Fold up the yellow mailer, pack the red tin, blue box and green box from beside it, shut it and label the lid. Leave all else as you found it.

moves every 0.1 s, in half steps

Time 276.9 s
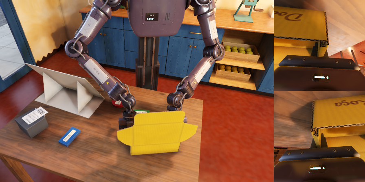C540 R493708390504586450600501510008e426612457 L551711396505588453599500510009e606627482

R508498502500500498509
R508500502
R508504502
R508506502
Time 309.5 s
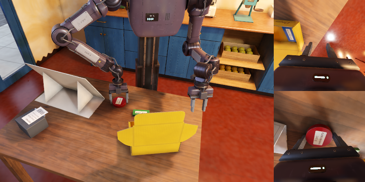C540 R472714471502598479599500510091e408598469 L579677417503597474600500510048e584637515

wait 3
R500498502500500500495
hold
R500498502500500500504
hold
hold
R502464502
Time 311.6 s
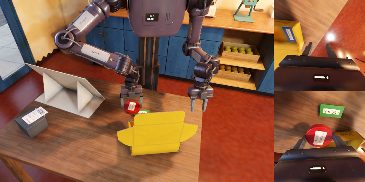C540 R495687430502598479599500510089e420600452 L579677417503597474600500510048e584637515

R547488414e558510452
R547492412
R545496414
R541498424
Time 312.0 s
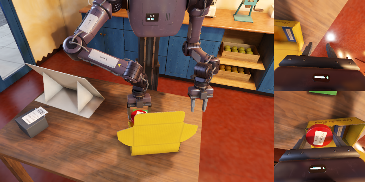C540 R505686410502598480599500510089e432602442 L579677417503597474600500510048e584637515

R536498437
R524496455
R515496471
R506498490
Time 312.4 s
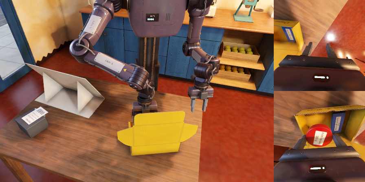C540 R510686399502598479599500510089e440603438 L579677417503597474600500510048e584637515

R502498500
hold
hold
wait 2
R498498500
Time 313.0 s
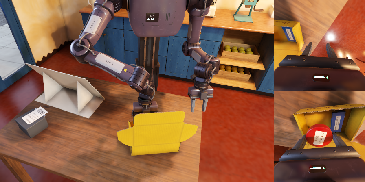C540 R511686398502598479599500510089e440603438 L579677417503597474600500510048e584637515

hold
hold
hold
R500524502
R500550502
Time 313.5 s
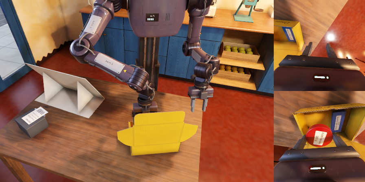C540 R510688398502598479599500510089e440603438 L579677417503596474600500510048e584637515

R500562504e514514503
R500560500e516512501
R502560500e516516505
R502558502e518518507
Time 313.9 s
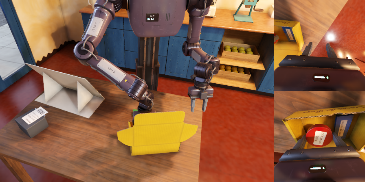C540 R511702398502598479599500510089e443607439 L579677417503597474600500510048e584637515

R498550504e518514505
R500538502
R500528502
R500520502
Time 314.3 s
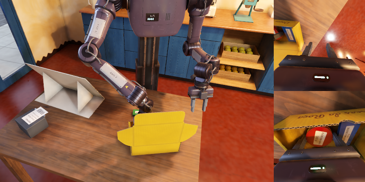C540 R511712398502598479599500510089e446609440 L579677417503596474600500510048e584636515

R500508502
hold
hold
R500498502
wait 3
R500498502500500500511
hold
hold
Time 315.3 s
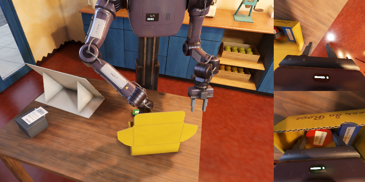C540 R511713398502598479599500510089e447610440 L579677417503596474600500510048e584636515

hold
hold
hold
R498486500
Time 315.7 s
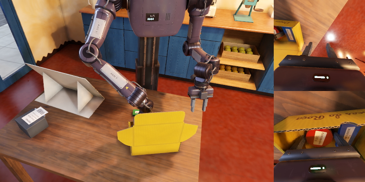C540 R511713398502598479599500510100e447610440 L579677417503597474600500510048e584636515

R498454502
R500426502500502500500
R500414502
R498416508500496500500e482474489
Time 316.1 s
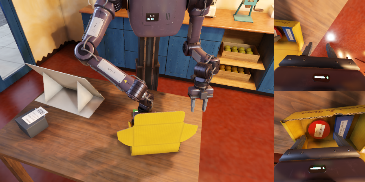C540 R511699398502598479600500510100e442607440 L579677417503597474600500510048e584636515

R495424520500486500500e478472489
R493438532500476500500
R492462542500468502500
R490484550500464502500
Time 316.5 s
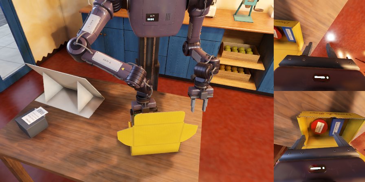C540 R509686404505598479597500526100e435601439 L579677417503597474600500510048e584637515

R488494552500464500500
R488498550500464500500
R488500548502462500500
R486502547502462500500
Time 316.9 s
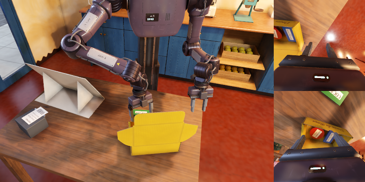C540 R507685415511598482585500552100e428599443 L579677417503597474600500510048e584637515

R486506547500464500500
R486510547500464500500
R484510547500462500500
R484512547500462500500e476484513
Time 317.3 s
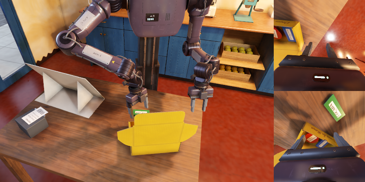C540 R503687425515598486567500574100e422597447 L579677417503597474600500510048e584637515

R486512547500464500500
R486512545500464500500
R484512549500462500500
R484512547500462500500
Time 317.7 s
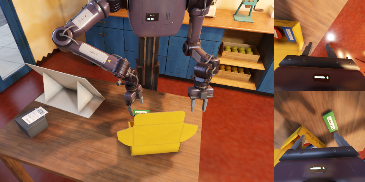C540 R500690434518598491544500590100e417595451 L579677417503597474600500510048e584636515

R486512549500462500500
R486512547500464500500
R488512542500468500500
R491508534500474500500
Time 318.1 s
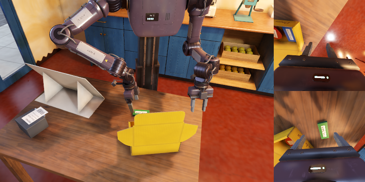C540 R497693444520598496518500598100e414593454 L579677417503596474600500510048e584636515

R493506522500484500500
R495504514500490500500
hold
hold
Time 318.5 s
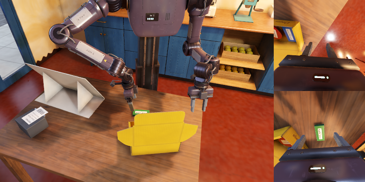C540 R496694448521598498509500600100e413593455 L579677417503597474600500510048e584636515

R502498502
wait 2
R520520499500500500462
R538544499
R542552498
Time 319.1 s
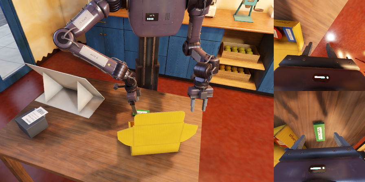C540 R501700447521598498509500600099e417597453 L579677417503597474600500510048e584636515

R536548497e541532480
R524542499
R514538501
R508536502
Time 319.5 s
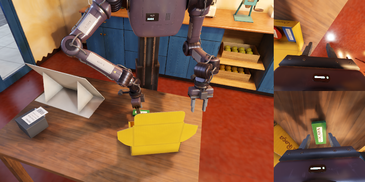C540 R506709446520598498509500600062e424603450 L579677417503597474600500510048e584636515

R506532502
R504520502
R502506502
hold
hold
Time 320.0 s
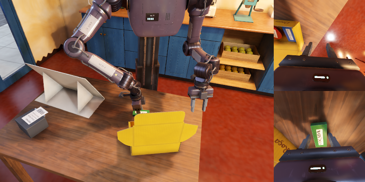C540 R507714446521598498509500600062e426606451 L579677417503597474600500510048e584636515

R500498502500500500496
hold
hold
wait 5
R500500502498500500496
